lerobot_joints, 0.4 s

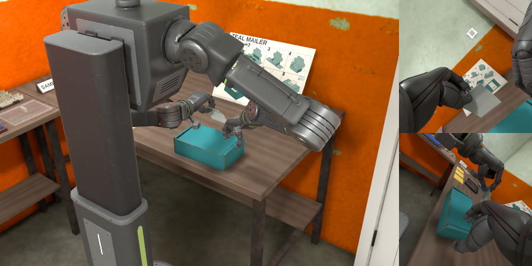R joints 13 64 -57 124 60 -31 -23, 318 -142 127, 5 13 -99, 35 93 14, 50, tips 13 8 104, 17 70 105, 4 71 105, -11 72 102, -23 73 92. L joints -5 16 -65 115 105 66 -105, 366 -20 195, 71 0 -71, -71 6 -71, 0, tips 13 -35 103, 19 -46 105, 5 -46 105, -8 -35 50, -18 -34 45. Torso joints 841. Base. Camera -703 -779 879, 68 52 -51, 59 -81 -3
{"right_j1.pos": 12.7, "right_j2.pos": 63.5, "right_j3.pos": -57.2, "right_j4.pos": 123.6, "right_j5.pos": 59.6, "right_j6.pos": -31.1, "right_j7.pos": -23.0, "right_grip.pos": 62, "right_thumb_x.pos": 12.7, "right_thumb_y.pos": 8.0, "right_thumb_z.pos": 104.2, "right_index_x.pos": 17.4, "right_index_y.pos": 70.3, "right_index_z.pos": 105.1, "right_middle_x.pos": 3.7, "right_middle_y.pos": 71.0, "right_middle_z.pos": 105.2, "right_ring_x.pos": -10.6, "right_ring_y.pos": 71.5, "right_ring_z.pos": 102.2, "right_little_x.pos": -23.2, "right_little_y.pos": 73.0, "right_little_z.pos": 92.0, "left_j1.pos": -4.9, "left_j2.pos": 16.0, "left_j3.pos": -65.1, "left_j4.pos": 114.9, "left_j5.pos": 104.8, "left_j6.pos": 66.3, "left_j7.pos": -104.8, "left_grip.pos": 0, "left_thumb_x.pos": 12.9, "left_thumb_y.pos": -35.0, "left_thumb_z.pos": 103.1, "left_index_x.pos": 19.3, "left_index_y.pos": -46.2, "left_index_z.pos": 104.7, "left_middle_x.pos": 5.4, "left_middle_y.pos": -46.1, "left_middle_z.pos": 104.5, "left_ring_x.pos": -8.0, "left_ring_y.pos": -34.7, "left_ring_z.pos": 50.0, "left_little_x.pos": -18.2, "left_little_y.pos": -34.2, "left_little_z.pos": 45.0, "t1.pos": 840.5, "forward.pos": 0.0, "left.pos": 0.0, "turn_left.pos": 0.0}

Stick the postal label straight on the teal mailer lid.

{"right_j1.pos": 12.7, "right_j2.pos": 63.4, "right_j3.pos": -57.2, "right_j4.pos": 123.6, "right_j5.pos": 59.5, "right_j6.pos": -31.2, "right_j7.pos": -22.9, "right_grip.pos": 62, "right_thumb_x.pos": 12.8, "right_thumb_y.pos": 8.2, "right_thumb_z.pos": 104.3, "right_index_x.pos": 17.3, "right_index_y.pos": 70.5, "right_index_z.pos": 105.1, "right_middle_x.pos": 3.7, "right_middle_y.pos": 71.2, "right_middle_z.pos": 105.2, "right_ring_x.pos": -10.6, "right_ring_y.pos": 71.8, "right_ring_z.pos": 102.2, "right_little_x.pos": -23.3, "right_little_y.pos": 73.1, "right_little_z.pos": 92.0, "left_j1.pos": -4.9, "left_j2.pos": 16.1, "left_j3.pos": -65.1, "left_j4.pos": 115.0, "left_j5.pos": 104.8, "left_j6.pos": 66.3, "left_j7.pos": -104.8, "left_grip.pos": 0, "left_thumb_x.pos": 13.1, "left_thumb_y.pos": -35.8, "left_thumb_z.pos": 102.7, "left_index_x.pos": 19.7, "left_index_y.pos": -45.9, "left_index_z.pos": 104.7, "left_middle_x.pos": 5.2, "left_middle_y.pos": -46.2, "left_middle_z.pos": 104.3, "left_ring_x.pos": -8.1, "left_ring_y.pos": -34.8, "left_ring_z.pos": 49.9, "left_little_x.pos": -18.0, "left_little_y.pos": -34.2, "left_little_z.pos": 44.9, "t1.pos": 840.5, "forward.pos": -3.5, "left.pos": -12.7, "turn_left.pos": 0.0}
